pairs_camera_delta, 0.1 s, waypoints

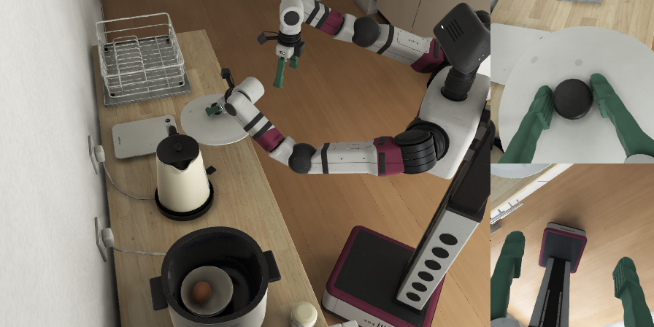R 128 -279 1430, 0 67 74, 49 -65 59, 100. L -91 -180 1468, -49 11 86, 72 -51 47, 41. Camera 1126, 1 -67 -74

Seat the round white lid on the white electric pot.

R: position x=+0 y=+0 z=+0 rotation rx=+0.0 ry=-0.1 rz=+0.1 | L: position x=+16 y=-34 z=-71 rotation rx=-0.3 ry=-1.4 rz=-1.4 grip=-9
